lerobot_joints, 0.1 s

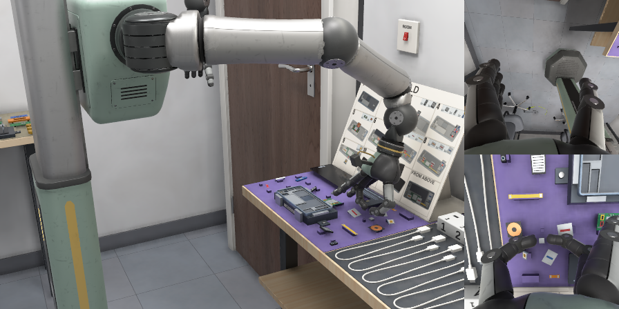R joints 90 25 -127 60 -76 30 29, 541 -303 25, -36 0 -93, -4 100 1, 14, tips 0 -17 129, 23 100 131, 0 15 131, -23 102 130. L joints 147 68 -135 133 -84 20 -122, 379 349 255, 0 0 -100, 0 -100 0, 126, tips 0 76 145, 23 -74 147, 0 -74 147, -23 -74 147. Torso joints 713. Base. Camera -225 -1324 632, 36 87 -34, 92 -40 -4
{"right_j1.pos": 90.2, "right_j2.pos": 25.3, "right_j3.pos": -126.5, "right_j4.pos": 59.5, "right_j5.pos": -76.2, "right_j6.pos": 29.8, "right_j7.pos": 29.2, "right_grip.pos": 11, "right_thumb_x.pos": 0.0, "right_thumb_y.pos": -16.8, "right_thumb_z.pos": 129.1, "right_index_x.pos": 23.0, "right_index_y.pos": 100.1, "right_index_z.pos": 131.4, "right_middle_x.pos": 0.0, "right_middle_y.pos": 15.1, "right_middle_z.pos": 130.7, "right_ring_x.pos": -23.0, "right_ring_y.pos": 102.2, "right_ring_z.pos": 129.6, "left_j1.pos": 146.6, "left_j2.pos": 67.9, "left_j3.pos": -135.1, "left_j4.pos": 132.7, "left_j5.pos": -84.1, "left_j6.pos": 19.6, "left_j7.pos": -122.1, "left_grip.pos": 100, "left_thumb_x.pos": 0.0, "left_thumb_y.pos": 75.7, "left_thumb_z.pos": 144.9, "left_index_x.pos": 23.0, "left_index_y.pos": -74.0, "left_index_z.pos": 146.6, "left_middle_x.pos": 0.0, "left_middle_y.pos": -74.0, "left_middle_z.pos": 146.6, "left_ring_x.pos": -23.0, "left_ring_y.pos": -74.0, "left_ring_z.pos": 146.6, "t1.pos": 712.6, "forward.pos": 0.0, "left.pos": 0.0, "turn_left.pos": 0.0}

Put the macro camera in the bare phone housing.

{"right_j1.pos": 90.5, "right_j2.pos": 25.6, "right_j3.pos": -126.4, "right_j4.pos": 60.0, "right_j5.pos": -76.4, "right_j6.pos": 29.7, "right_j7.pos": 29.4, "right_grip.pos": 14, "right_thumb_x.pos": 0.0, "right_thumb_y.pos": -18.8, "right_thumb_z.pos": 129.1, "right_index_x.pos": 23.0, "right_index_y.pos": 103.0, "right_index_z.pos": 128.6, "right_middle_x.pos": 0.0, "right_middle_y.pos": 17.1, "right_middle_z.pos": 130.7, "right_ring_x.pos": -23.0, "right_ring_y.pos": 102.0, "right_ring_z.pos": 129.3, "left_j1.pos": 146.6, "left_j2.pos": 67.9, "left_j3.pos": -135.1, "left_j4.pos": 132.8, "left_j5.pos": -84.1, "left_j6.pos": 19.6, "left_j7.pos": -122.1, "left_grip.pos": 100, "left_thumb_x.pos": 0.0, "left_thumb_y.pos": 75.7, "left_thumb_z.pos": 144.9, "left_index_x.pos": 23.0, "left_index_y.pos": -74.0, "left_index_z.pos": 146.6, "left_middle_x.pos": 0.0, "left_middle_y.pos": -74.0, "left_middle_z.pos": 146.6, "left_ring_x.pos": -23.0, "left_ring_y.pos": -74.0, "left_ring_z.pos": 146.6, "t1.pos": 712.6, "forward.pos": 0.0, "left.pos": 0.1, "turn_left.pos": 0.0}
